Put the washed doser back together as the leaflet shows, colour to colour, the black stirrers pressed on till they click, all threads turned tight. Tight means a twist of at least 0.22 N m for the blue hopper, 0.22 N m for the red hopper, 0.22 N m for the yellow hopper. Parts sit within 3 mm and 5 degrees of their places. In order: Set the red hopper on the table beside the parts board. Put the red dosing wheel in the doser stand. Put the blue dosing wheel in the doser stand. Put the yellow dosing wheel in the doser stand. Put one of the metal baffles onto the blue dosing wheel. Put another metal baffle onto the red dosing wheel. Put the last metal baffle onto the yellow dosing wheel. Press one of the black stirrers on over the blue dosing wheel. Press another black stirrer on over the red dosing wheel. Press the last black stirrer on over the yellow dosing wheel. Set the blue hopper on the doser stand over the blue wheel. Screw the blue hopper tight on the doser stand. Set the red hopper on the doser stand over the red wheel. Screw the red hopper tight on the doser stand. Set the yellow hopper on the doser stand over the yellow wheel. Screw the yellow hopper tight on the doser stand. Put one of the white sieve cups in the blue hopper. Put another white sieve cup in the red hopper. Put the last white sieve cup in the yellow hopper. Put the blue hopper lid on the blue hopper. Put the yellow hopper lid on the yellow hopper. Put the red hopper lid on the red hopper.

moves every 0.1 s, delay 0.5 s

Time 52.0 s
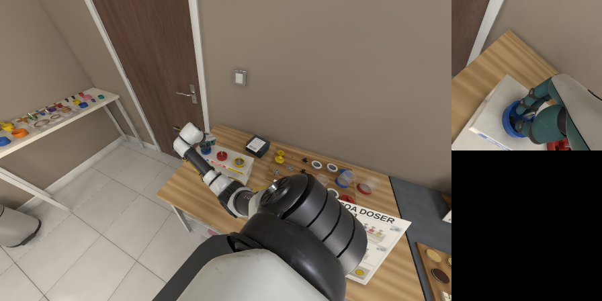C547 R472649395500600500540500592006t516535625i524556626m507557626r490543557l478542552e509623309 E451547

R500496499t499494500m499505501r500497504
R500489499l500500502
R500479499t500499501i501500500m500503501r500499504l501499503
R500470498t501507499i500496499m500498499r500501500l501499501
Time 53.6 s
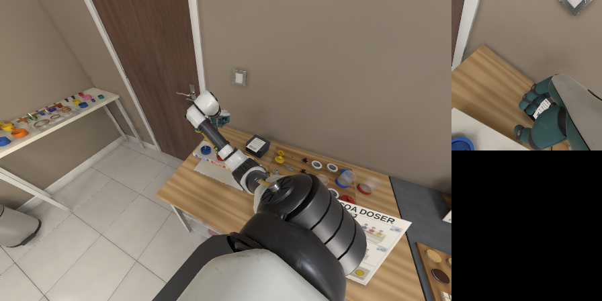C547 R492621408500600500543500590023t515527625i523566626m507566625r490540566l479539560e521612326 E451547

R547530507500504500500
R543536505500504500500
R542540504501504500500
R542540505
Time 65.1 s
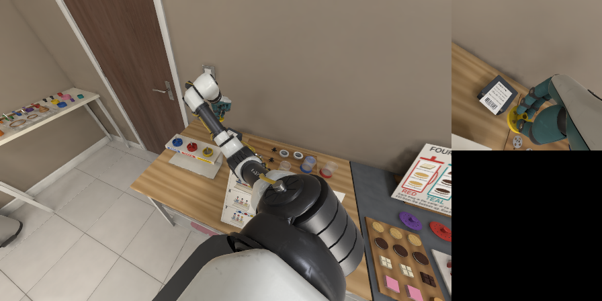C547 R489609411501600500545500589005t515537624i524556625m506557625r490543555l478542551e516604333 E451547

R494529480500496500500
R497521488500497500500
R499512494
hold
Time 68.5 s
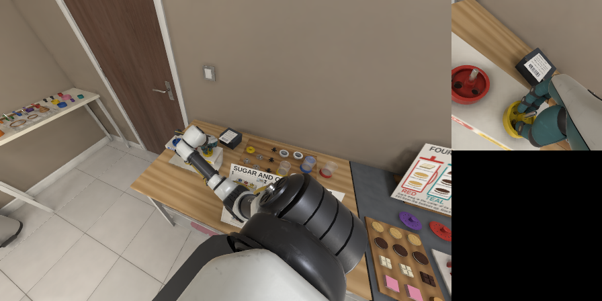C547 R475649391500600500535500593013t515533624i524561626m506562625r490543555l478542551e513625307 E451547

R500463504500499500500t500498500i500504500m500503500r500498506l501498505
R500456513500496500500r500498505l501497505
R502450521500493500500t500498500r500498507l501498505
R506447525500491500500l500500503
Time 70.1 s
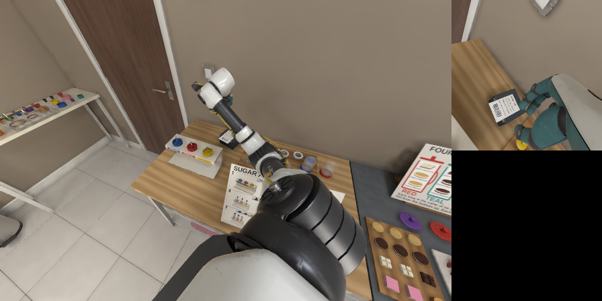C547 R496605413500600500499500600022t515528624i523566625m506565625r490540566l478539559e536601335 E451547

R503544499500480501500
R507544502500480501500
R512542503500480501500
R517541503500480501500
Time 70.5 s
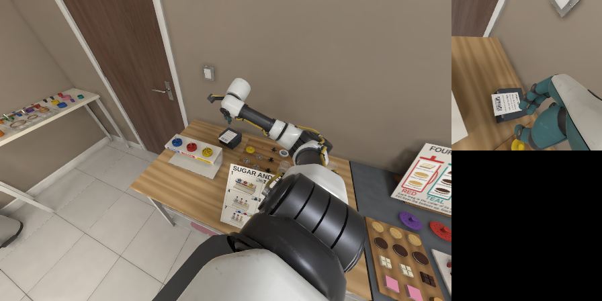C547 R502613411501600500478500597022t515528624i523566625m506565625r490540566l478539559e565586334 E451547

R522539502500480500500
R525539500500480500500
R527538498501480500500
R528536494501480500500
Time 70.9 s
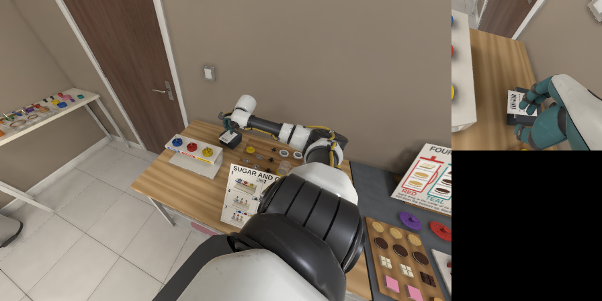C547 R504630410500600500452500588022t515528624i523566625m506565625r490540566l478539559e573581331 E451547

R530535489501479500500
R531534486500479500500
R530532484500480500500
R527530484500482500500
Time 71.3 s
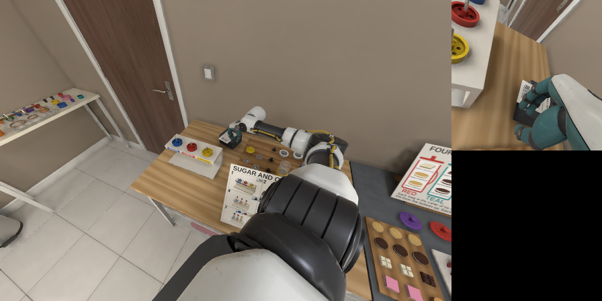C547 R513648411500600499428500569022t515528624i523566625m506565625r490540566l478539559e574584329 E451547

R520526486500485500500
R511519490500489500500
R504512493500493499500
R501506496500496499500
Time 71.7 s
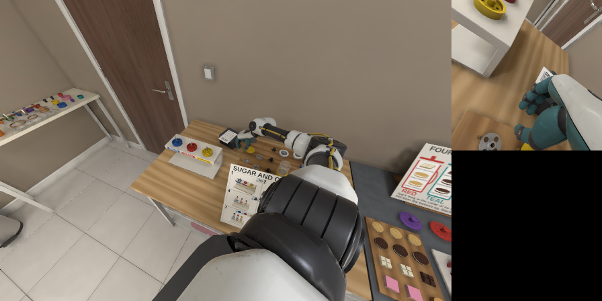C547 R526663408500600500412500547022t515528624i523566625m506565625r490540566l478539559e574586328 E451547

R499502498
R499499498
hold
hold
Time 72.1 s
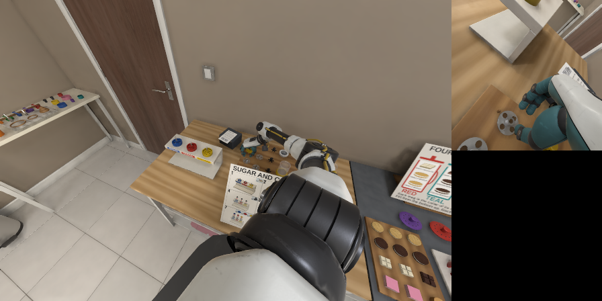C547 R533673404499600500405499531022t515528624i523566625m506565625r490540566l478539559e570591327 E451547

hold
R499501499
R498505499
R498510498
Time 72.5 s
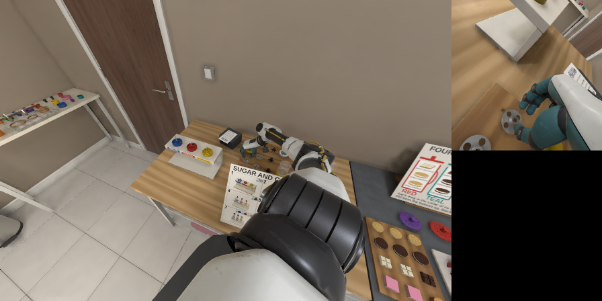C547 R533675403500600500404500527022t515528624i523566625m506565625r490540566l478539559e569593327 E451547

R498512498
R499512498
R499510499t500505500i500495500m500496500
R499507499
R499503498i500495500
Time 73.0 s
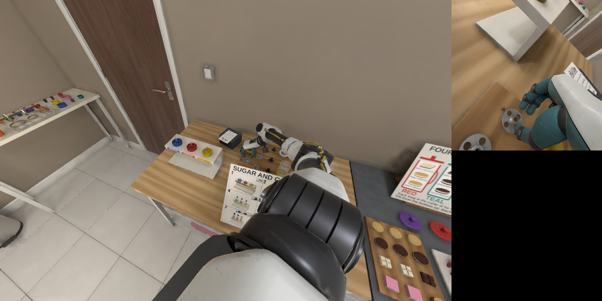C547 R533676403500600500404500527022t515528624i523566625m506565625r490540566l478539559e568594327 E451547

Rt500504500i500495500m500496500
Rt500504500i500495500m500496500
Ri500495500m500496500
Rt500504500i500494500m500496500
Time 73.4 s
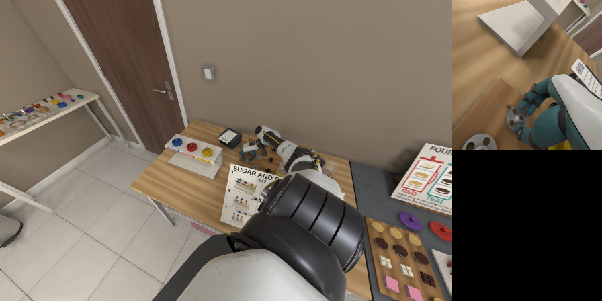C547 R533681403500600500404500527021t515529624i523565625m506565625r490540566l478539559e563598328 E451547

Rt501502499i500498499m500499500
Rt501507498i499497499m500498499r500501498l500500498
Rt501508497i499498498r500500497
Rt501506498i499497499l501500497
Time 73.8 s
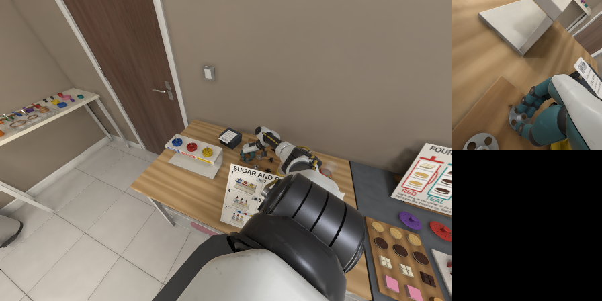C547 R533683403500600500404500527010t515534624i524559626m506559625r490540566l478539559e562599328 E451547

Rt501507498i499496499m500497499r500500497
R499496498t501507498i499495499r500500497l501501498
R499493498t501508498l500500498
R499492499r500500497l500500498
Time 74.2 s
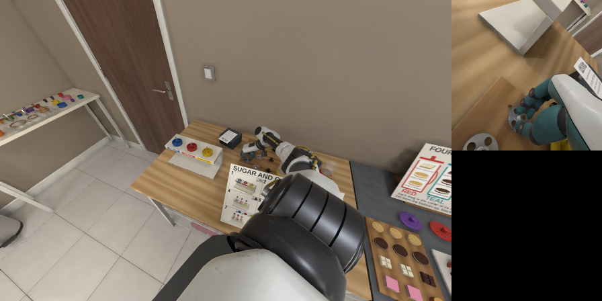C547 R533683403500600500404500527007t515535624i524557626m506558625r490540566l478540559e562599328 E451547

R499491499i499495498l500500498
R498490499
R496487501r500501498l500501498
R493482503501501500500
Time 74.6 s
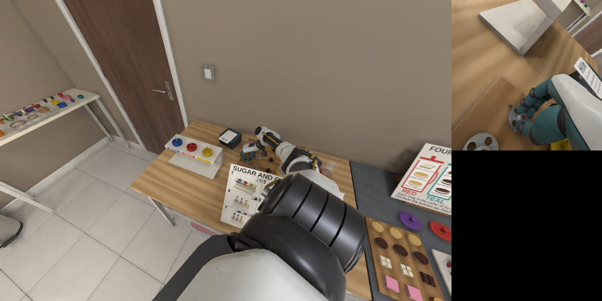C547 R533683403500600500404500527006t515536624i524557626m506557625r490540562l479540556e562599328 E451547

R489477504500502500500
R483471505500503500500r499501499l500501499
R476466507500504500500
R471465508500504500500
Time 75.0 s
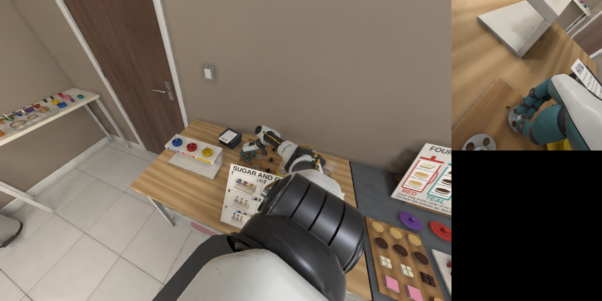C547 R533680403500600500404500527005t514536624i524556626m506557625r491540559l479540554e564597327 E451547

R469465509500504500500r500501499
R468467508500504500500
R467468508500505500500
R467468507500505500500
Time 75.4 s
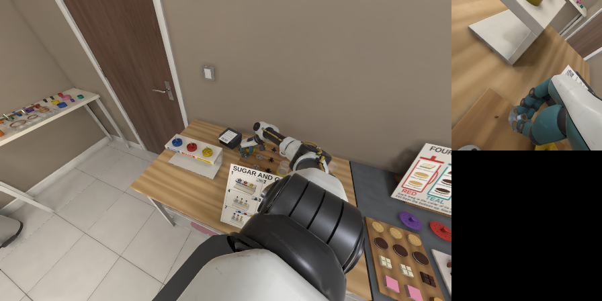C547 R529672405500600500404500529005t514536624i524556626m506557625r490541558l478541552e567594328 E451547

R466468506500504500500
R467469506501504500500
R467469506501504500500
R467468505500505500500
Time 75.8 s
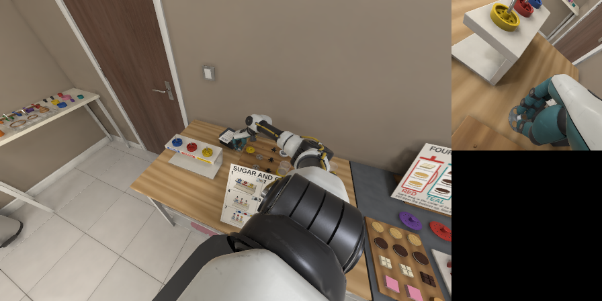C547 R517659409500600500406500535005t514536624i524556626m506557625r490542557l478542552e567591330 E451547

R466468505500505500500
R465469505500505500500
R465471504500505500500
R465473503500506500500t502508498m500496498r500501500
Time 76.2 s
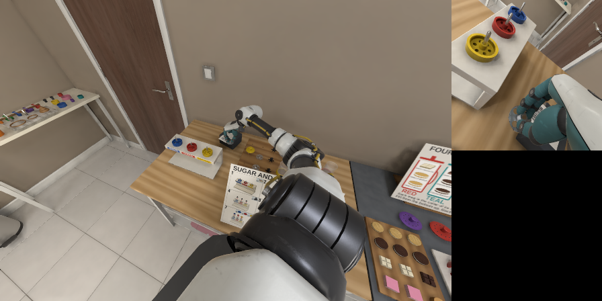C547 R504648412500600500409500540005t514536624i524556626m506557625r490542556l478542552e561593332 E451547

R463474501500507500500
R461478499501507500500
R459483496501507500500
R457488494500508500500
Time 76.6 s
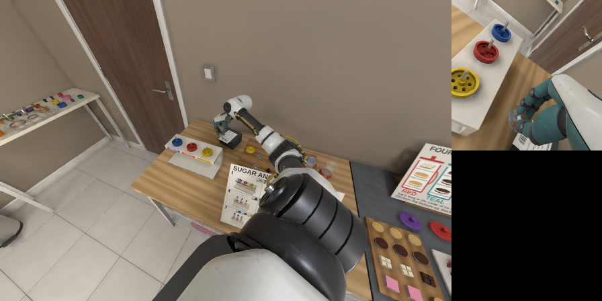C547 R491636414500600500411500547005t514536624i524556626m506557625r490542556l478542552e550597334 E451547

R456492492500509500500
R456496491500509500500
R457499490501509500500t502509497r500500499l500500499
R458502490501509500500m499496498
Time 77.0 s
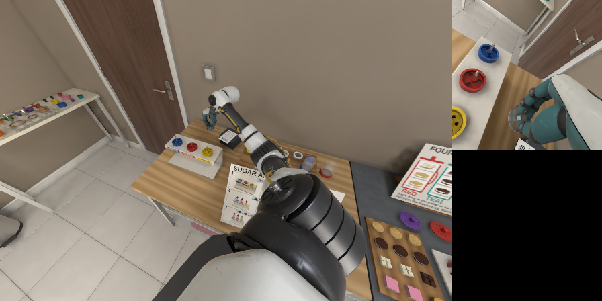C547 R477626415500600500416500554005t515536624i524556626m507557625r490543557l478542552e534600336 E451547

R458506490501510500500t502510497
R457509492500510500500i499495498
R458511494500510500500
R461514497500510499500
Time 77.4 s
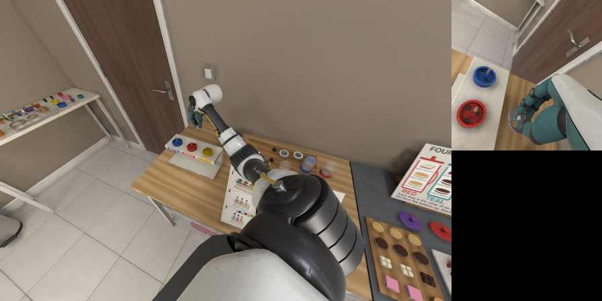C547 R460624413500600500423500564005t515536624i524556626m507557625r490543557l478542552e516603334 E451547

R467518498501510499500
R477518499501508500500
R488515500501505500500
R496508500
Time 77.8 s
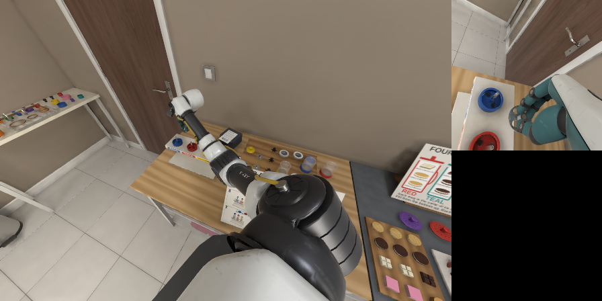C547 R443626410500600500432500573005t515537624i524557626m506557624r490543556l478542551e500603328 E451547

R499502499
hold
hold
hold
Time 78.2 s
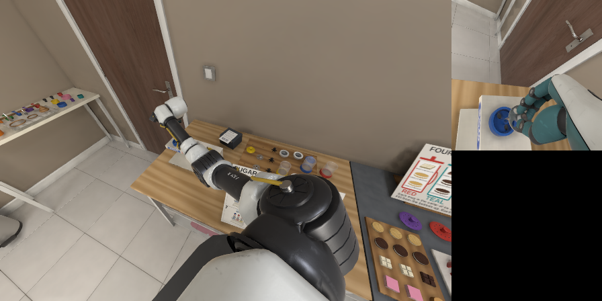C547 R430633409500600500442501581004t515537624i524557625m506557624r490543556l478542551e488599324 E451547

R501500498500501500500
R501501498
R501504498
R501505498i499493498
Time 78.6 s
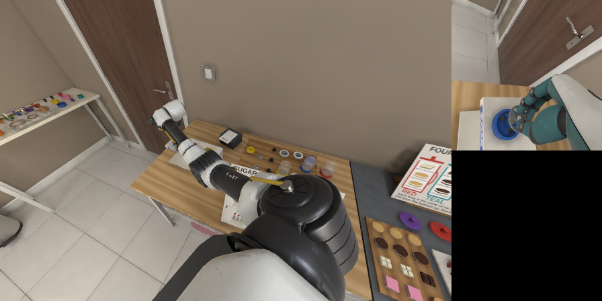C547 R429636409500600500443500582004t515537624i524557625m506557624r490543556l478542551e486599323 E451547

R501509498
R500512498
R500513498
R500512498t501506498i498495498m500498499
R500509498r500500501l501500501
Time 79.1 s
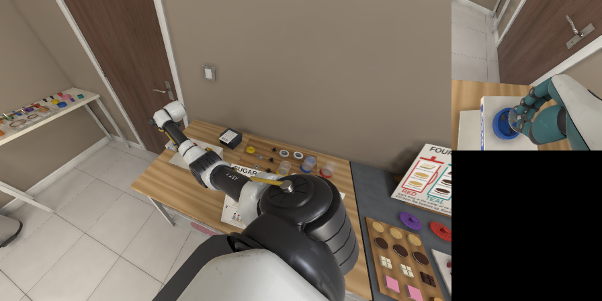C547 R429637409501600500444500583004t515537624i524557625m506557624r490543556l478542551e486599323 E451547

R500506498t501504499i499496499m500499500
R501503498t501502500i500499500r499500500l500500501
Rt500499500i501501500m500501500r500500499l500500499
R500499499t500497500i500503500m500503500
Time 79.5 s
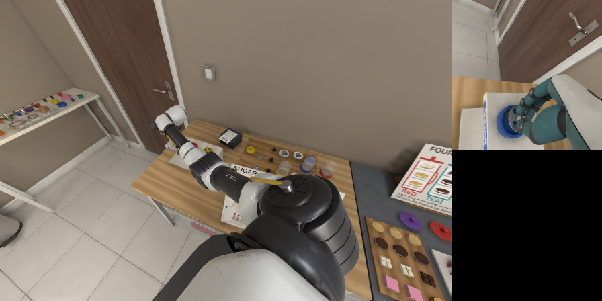C547 R429642409501600500444500583004t515537624i525556626m506557624r490543556l478542551e487600323 E451547

R500499499t500495500i500505500m500505500l500500499
Rt501493500i500509500m500508500r500500503l500499501
Rt501493500i500509499m500504500r500499504l501498505
Rt501494500i499508499r500498508l501498504
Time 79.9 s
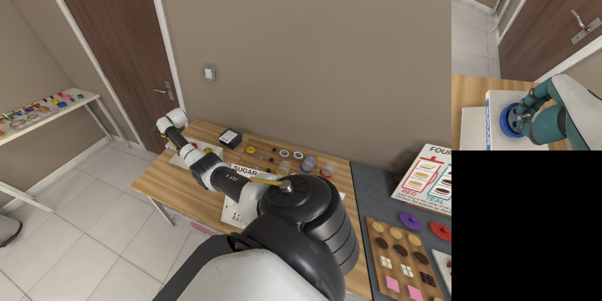C547 R429645409501600500444500583005t514536624i524556626m506557625r490543557l478542552e487601322 E451547

Rr500499504l501499506
Rt500501500i499500500r499500504
R501497498t500503500i500502501r500499504l500500504
R501491498t500508499i500499500m500499500r500499502
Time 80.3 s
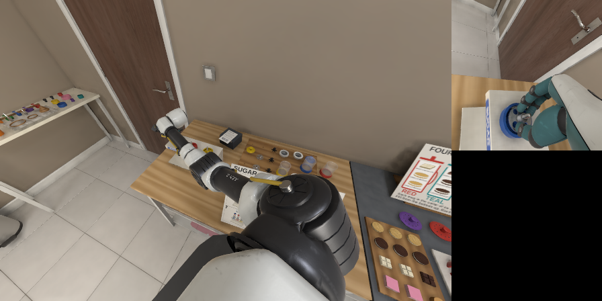C547 R429646410500600500444500583014t514532624i524561626m506562625r490543556l478542551e486600323 E451547

R501484498t500501500i500497500m501500500r500499502
R502475498500498501500t500503500i500498500m500499500
R507471497500496500500t500503499i500498500m500498499r500500499l500500499
R521468497500492500500t500502499m500499500r500500499
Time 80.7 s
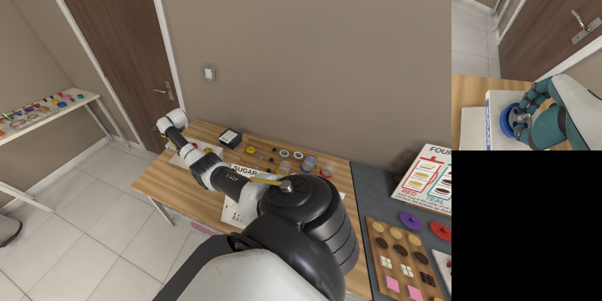C547 R429646409500600500444500583023t515527624i523568625m506564625r490541563l479539557e487600322 E451547

R535468497500488500500t500498500m500502500r500501500l501500500
R548473499500486500500t500494501m500504501r500500501
R554480501500486500500
R558487504500486500500r500500501l500500501
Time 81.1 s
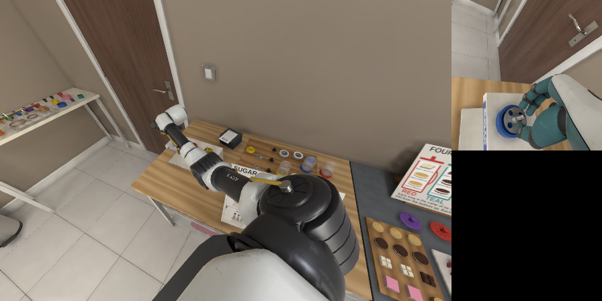C547 R430640409500600500443500582018t515531624i523566625m506563625r490540566l478539559e487601323 E451547

R558491506499486500500
R558496507499486500500
R558500507499486500500
R557507504500486500500
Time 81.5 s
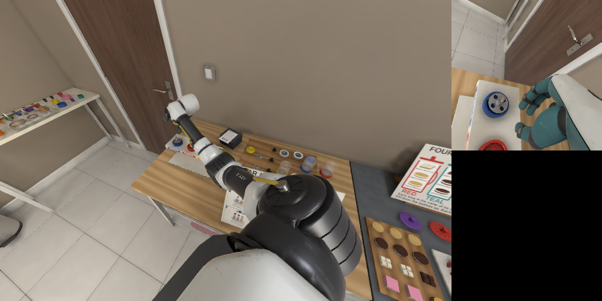C547 R444629409500600501431500572020t515530624i523565625m506565625r490540565l479539559e498604326 E451547

R556514500500486500500
R553522495500485500500
R550527492500485501500
R548531488500485501500
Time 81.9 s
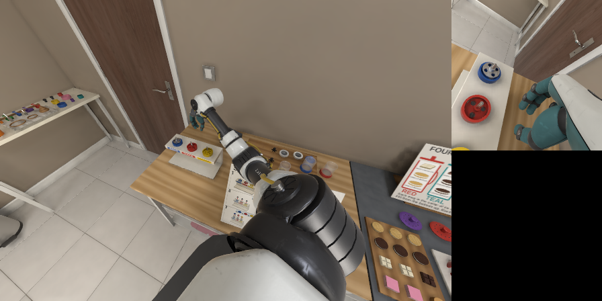C547 R466627412500600500419500558022t515528624i523565625m506566625r490540566l479539560e521604333 E451547

R546532486499486500500
R546532484499486500500
R546530483500486500500
R547528482500487500500
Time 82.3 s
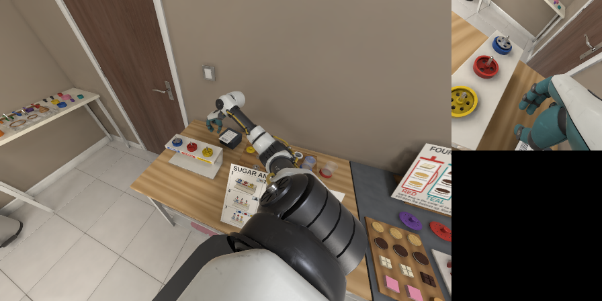C547 R485633413501600501410500543022t515528624i523565625m506566625r490540566l479539560e544599335 E451547

R548527481500487500500
R548526480500487500500
R548526479500487500500
R547524478499487500500
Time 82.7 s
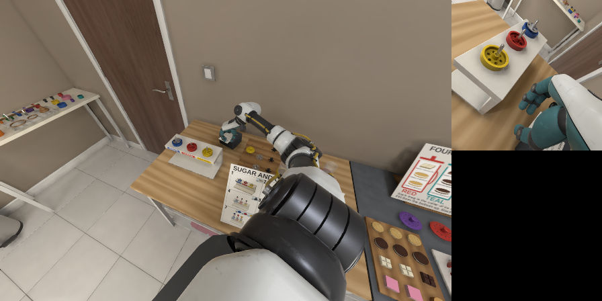C547 R505647408500600500402500522023t515528624i523565625m506566625r490540566l479539560e561592333 E451547

R547523477499488500500
R540522477500489500500
R533521479500491499500
R521518484500494499500
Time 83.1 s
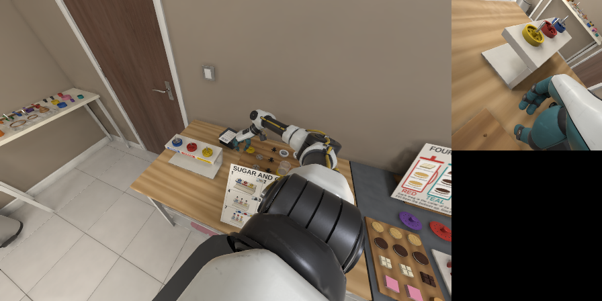C547 R524659401500600501400500504023t515528624i523565625m506566625r490540566l479539560e571585331 E451547

R510514490
R502508495500498500500
R499503497
R499500498
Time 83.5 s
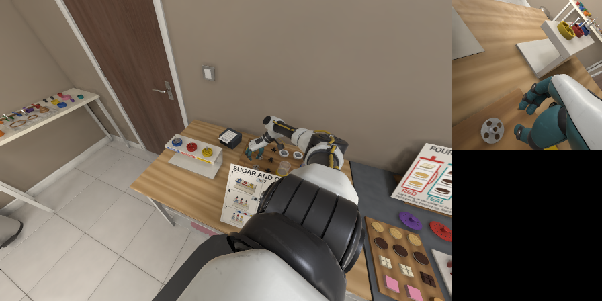C547 R542669394499600500401499489023t515528624i523565625m506566625r490540566l479539560e574584329 E451547

hold
hold
hold
hold
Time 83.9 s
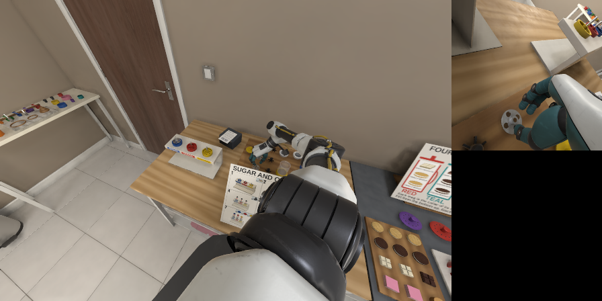C547 R546675391499600500401500484023t515528624i523565625m506566625r490540566l479539560e573587328 E451547

hold
R498497498
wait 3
R499501499
R499505499
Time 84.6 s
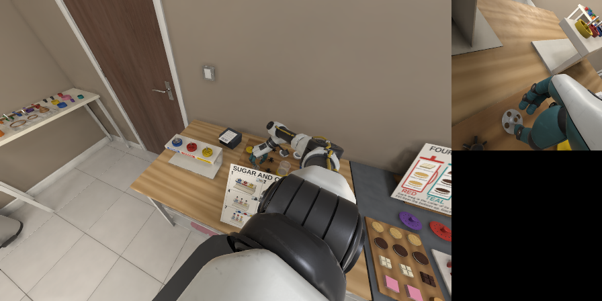C547 R546675390500600500401500484023t515528624i523565625m506566625r490540566l479539560e573588328 E451547

R498510499
R499512499
R498513499
R499510498t500505500i500497500m500495500
R498506498
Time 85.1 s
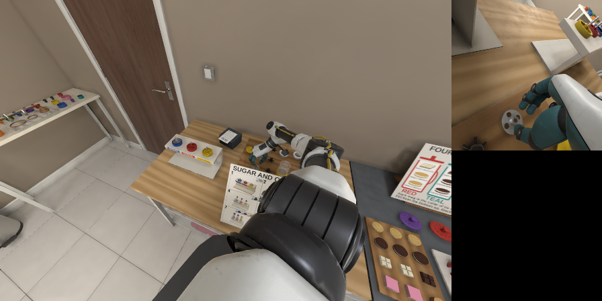C547 R546675391500600500401500484023t515528624i523565625m506566625r490540566l479539560e572588328 E451547

R499503497t500505500i500496500m500495500
Rt500504500i500496500m500495500
Rt500504500m500495500
Ri500496500m500495500
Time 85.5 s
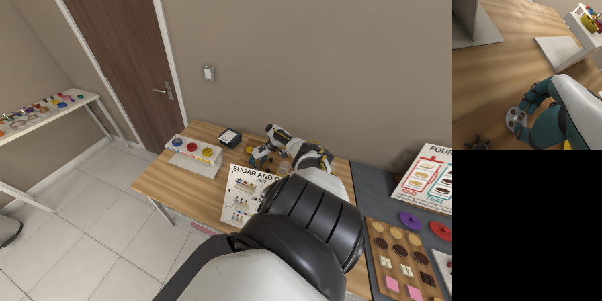C547 R546680391499600500401499484023t515528624i523565625m506566625r490540566l479539560e567594328 E451547

Rt500505500i500496500m500500499
Rt500505500i500496500
Rt500501499i500501500m500499499
Rt500504498i499499499m500495499r500500499l500500499
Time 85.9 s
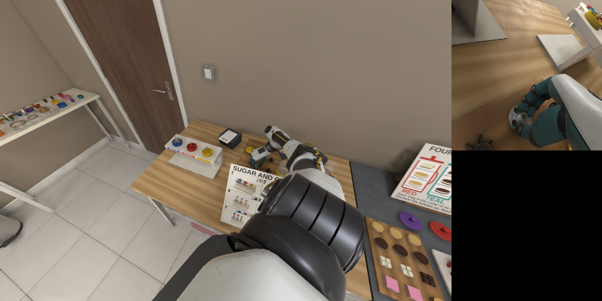C547 R546683391500600500401500484012t515533624i524561625m506560625r490540566l479539560e565596328 E451547

R499498498t501508496i499496498m500493498r500500497l500500497
R498495498t501509497l501500497
R498492498t500507498m500496499r500500497
R499490498t500505499i499497499m500497499r500500497l501501498
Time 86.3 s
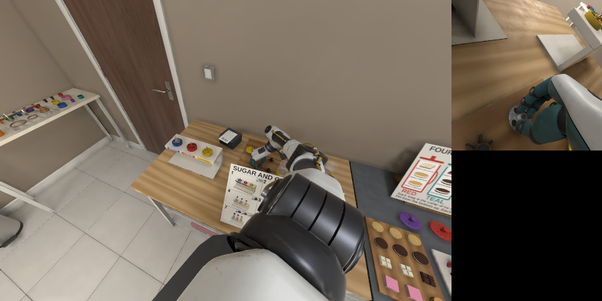C547 R546683391500600500401500484007t515536625i524558626m506559625r490540566l479539560e565596329 E451547

R499489498l500500498
R498488499t500506498r500500497l500500498
R494486501r500500497l500500498
R489483501l500501498
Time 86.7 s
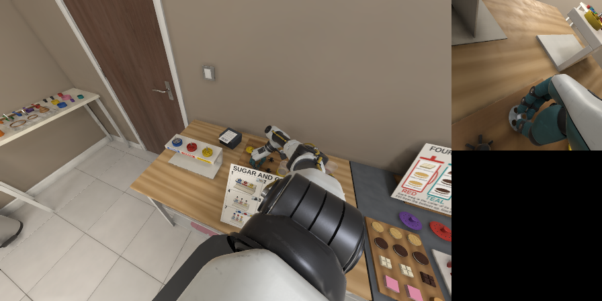C547 R546682391500600500401500484005t516537624i524558625m506557625r490540564l479539557e565595328 E451547

R482479502r500501498l500501498
R475474505t500507498r500501498l500501498
R470471507
R469470507500501500500m500496498r500501498
